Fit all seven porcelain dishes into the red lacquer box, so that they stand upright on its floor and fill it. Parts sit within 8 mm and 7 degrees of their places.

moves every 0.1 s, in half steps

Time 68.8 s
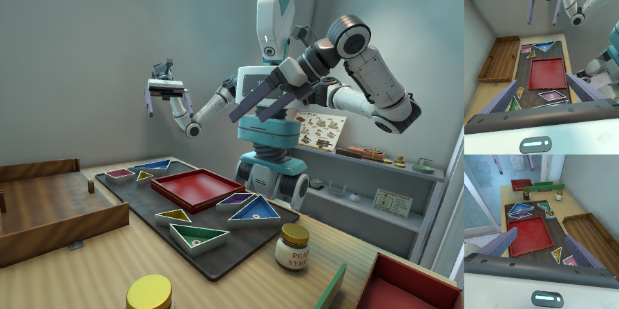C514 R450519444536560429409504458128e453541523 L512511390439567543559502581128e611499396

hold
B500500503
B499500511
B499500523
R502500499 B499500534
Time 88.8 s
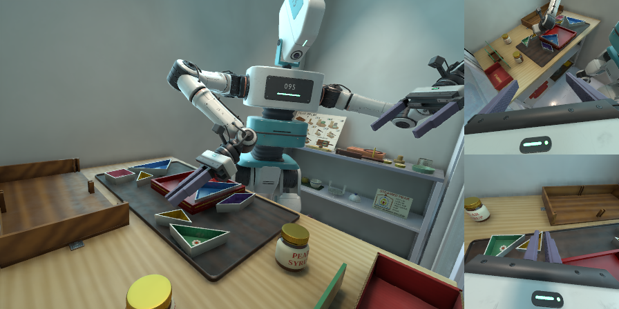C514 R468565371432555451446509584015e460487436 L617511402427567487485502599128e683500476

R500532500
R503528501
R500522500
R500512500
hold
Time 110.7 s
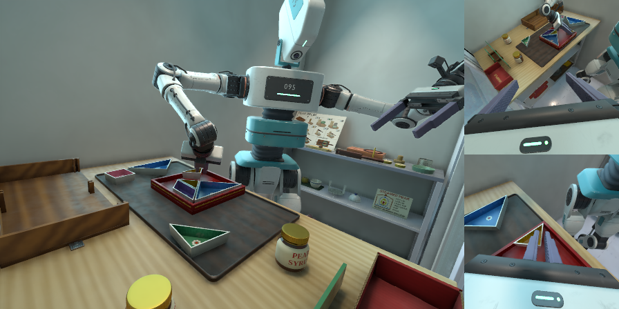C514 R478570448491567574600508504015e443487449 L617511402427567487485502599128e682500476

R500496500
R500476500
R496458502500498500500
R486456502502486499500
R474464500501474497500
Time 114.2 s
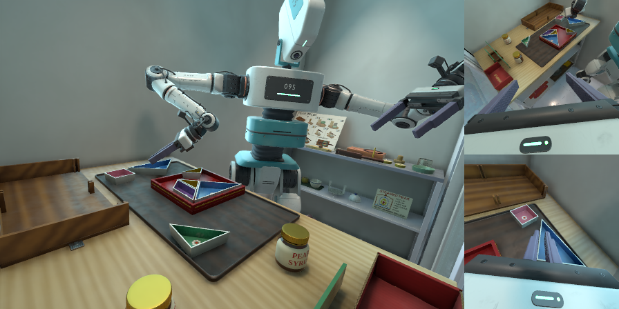C514 R429565448421562495487491599015e423487482 L617511402427567487485502599128e682500476

R500532500e505512487
R502532499e505512485
R502528499e505512487
R500520500e503508492
R500512500e500506500
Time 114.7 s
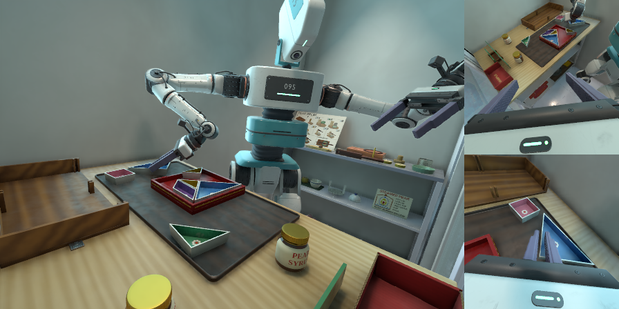C514 R430572448421561495487491599015e425490478 L617511402427567487485502599128e683500476

Re500502500
hold
R500498500500500500485
hold
R500500500
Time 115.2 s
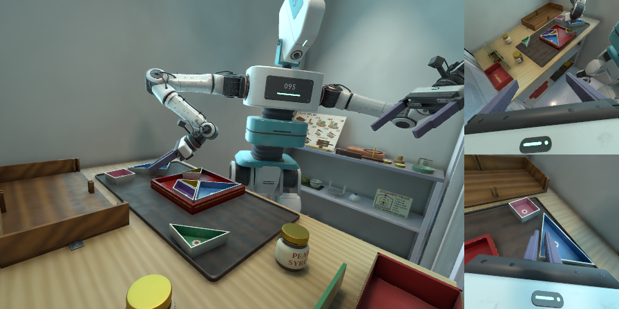C514 R429572448421561495487491599009e425490478 L617511402427567487485502599128e683500476

hold
hold
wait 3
R500478500
R500458500
R502456499500502500500
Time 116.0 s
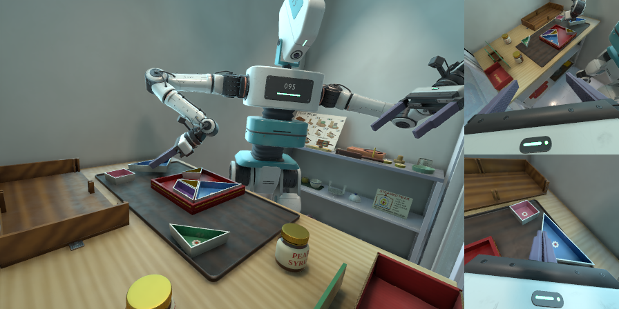C514 R430567448422562495487491599002e424489481 L617511402427567487485502599128e683500476

R503464497
R502470495501504502500
R502470495501506502500
R505470496500504500500e501488491
R509474496500506500500e506472478 Le500500500
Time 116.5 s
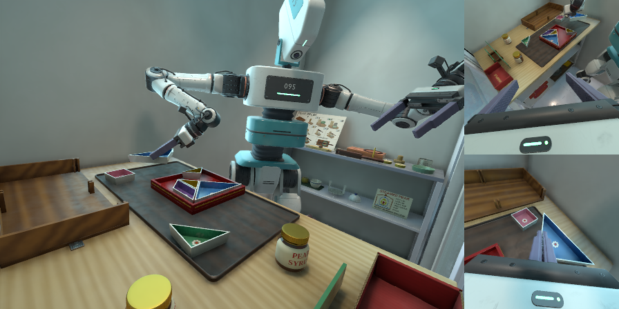C514 R431559447421562498490491599002e423487482 L616511402427567487485502599128e683500476

R522480495500520500500e521462442
R533486497501532502500e531464418
R538492493501538502500e539476417
R540500492500538500500e540482428
R539504490500536500500e538492439
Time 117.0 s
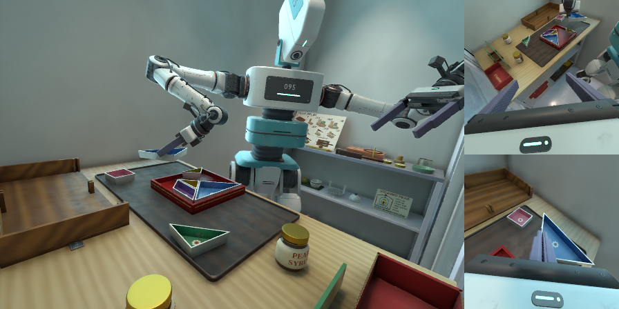C514 R439556446424561520518491598002e432479463 L617511402427567487485502599128e682500476

R539506490500536500500
R539504490499536498500
R539504489499536498500
R539504489500536500500
R539504490500536500500
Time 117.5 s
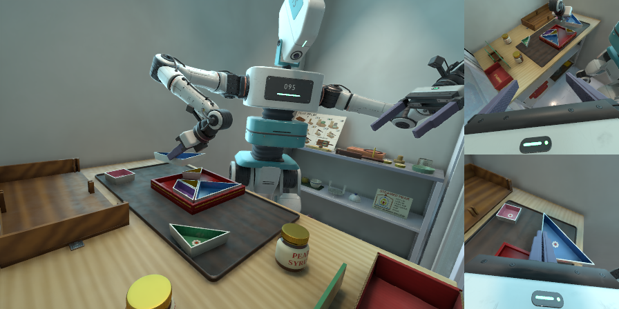C514 R450557443435561545551491585002e440480452 L617511402427567487485502599128e682500476

R539504490500536500500
R539504489500536500500
R537504489500536500500
R537504489499536498500
R539504490499536498500e515506485
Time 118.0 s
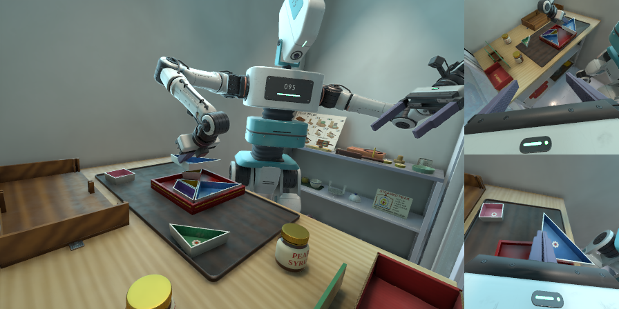C514 R461558440455561565578491562002e446483446 L617511402427567487485502599128e682500476

R539504490500538500500e517502484
R539504489500538500500e513508488
R537504489500536500500e508514493
R537504491500536500500e505512496
R539504490500536500500e503508497
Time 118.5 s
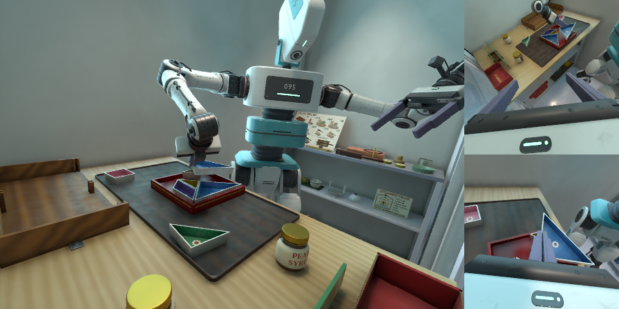C514 R472559438481561577595491531002e449485443 L617511402427567487485502599128e682500476

R537502489500534500500e502506499
R533502491500532500500e497506503
R526502494499524498500e495504504
R516502496499516498500
R507500497500508500500
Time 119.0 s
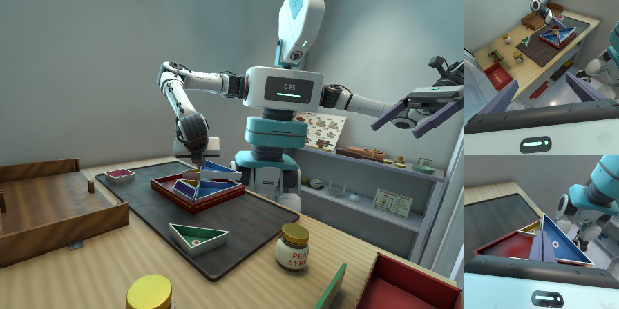C514 R480560435502562579599491505002e449487444 L617511402427567487485502599128e682500476

hold
hold
R500500500
R501506502
R501512502
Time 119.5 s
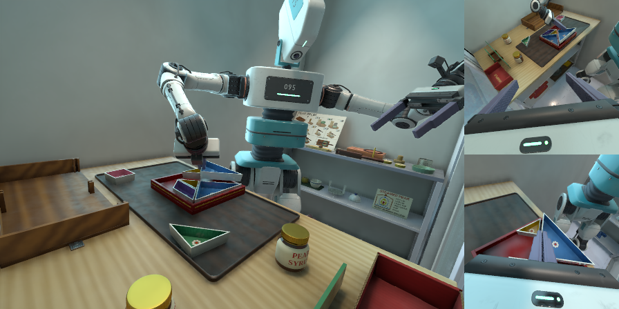C514 R480561436502562579599491504002e449487444 L617511402427567487485502599128e682500476

R501520502
R500526500
R500528500
R500526500
R500520500499500498500
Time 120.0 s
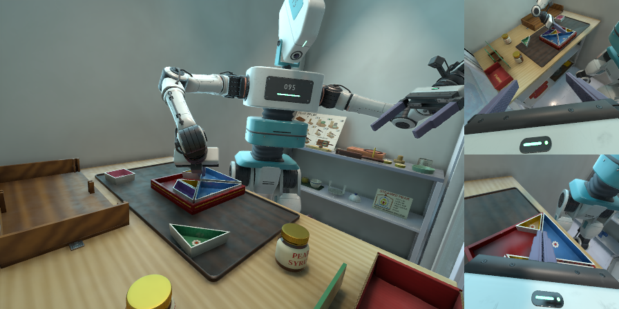C514 R480568436502561579599491504002e450491443 L617511402427567487485502599128e682500476

R500512500
hold
hold
R500502500500500500513
hold
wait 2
